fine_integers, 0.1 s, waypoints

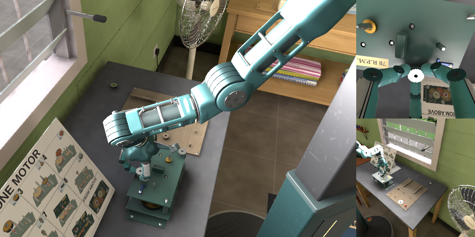R 173 417 95, 0 -1 -100, -51 86 -1, 21, tips 0 -19 152, 17 10 152, -16 9 152. Base. Camera -383 618 892, 63 -34 -70, -40 -91 9
17310,41656,9549,8232,-30314,165,2105,0,-1863,15156,1675,967,15213,-1604,926,15175,0,0,0

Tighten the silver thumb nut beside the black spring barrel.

17307,41863,9707,8380,-30277,134,2784,0,-2163,15156,1942,1106,15234,-1881,1071,15189,-105,-1,-2
